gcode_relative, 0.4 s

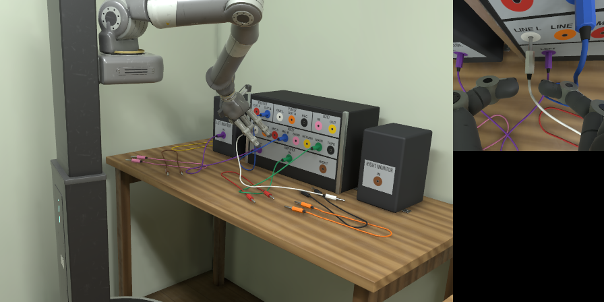R 557 103 170, 54 32 -78, 21 -95 -24, 24, tips 0 -25 157, 30 124 157, 0 23 160, -30 124 157. Camera -419 -1528 599, 47 84 -27, 88 -48 3

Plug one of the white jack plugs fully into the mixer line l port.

G91 G1 X16.5 Y5.4 Z-3.2 A-0.7 B-14.3 C-2.9 S25.2
